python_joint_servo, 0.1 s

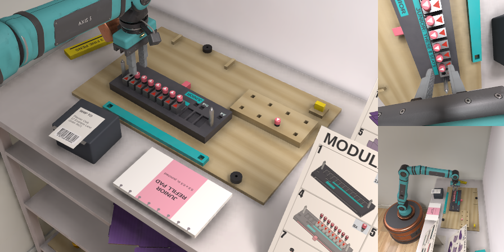R joints 0 13 88 0 79 -85, 791 3 920, 0 0 -100, -100 9 0, 29. Camera -61 -721 1820, 59 39 -71, 55 -84 -1
arm.servo_j([-0.003, 0.231, 1.534, 0.003, 1.374, -1.481])
arm.gripper.move(0.029)

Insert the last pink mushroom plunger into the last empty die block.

arm.servo_j([0.043, 0.242, 1.505, 0.002, 1.393, -1.526])
arm.gripper.move(0.030)
